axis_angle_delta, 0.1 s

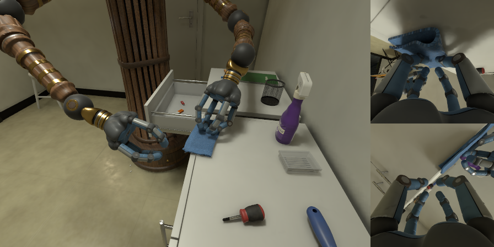R 804 -347 829, 71 59 -38, 32 22 92, 36, tips 0 -28 179, 28 0 179, 0 27 179, -27 0 179. L 810 -157 833, 17 -64 -75, 55 69 -46, 28, tips 0 24 179, 24 0 179, 0 -23 179, -24 0 179. Camera 1188 -504 1223, -67 45 -59, 56 83 -1

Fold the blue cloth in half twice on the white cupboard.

right position: -0.5 -0.1 -0.5; rotation: 0.77 0.49 -0.41 24.6; thumb: 0.0 0.1 0.0; index: -0.1 0.0 0.0; middle: 0.0 0.0 0.0; ring: 0.0 0.0 0.0
left position: -0.1 -0.1 -0.3; rotation: -0.12 0.99 0.03 0.3; gripper: 3.1; thumb: 0.0 0.2 0.1; index: 0.5 0.0 0.2; middle: 0.0 0.0 0.0; ring: 0.0 0.0 0.0
